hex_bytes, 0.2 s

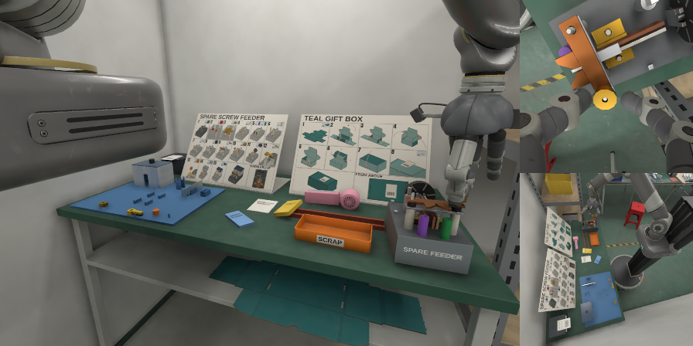R 375 175 476, 0 100 0, 73 0 68, 30, tips 0 -28 176, 30 124 158, 0 26 178, -30 124 157. Base. Camera 1130, 0 27 96, 100 1 0

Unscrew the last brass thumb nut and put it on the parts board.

7FE7FC809808802D9CCC9800800800800800800800800800800800800800800800
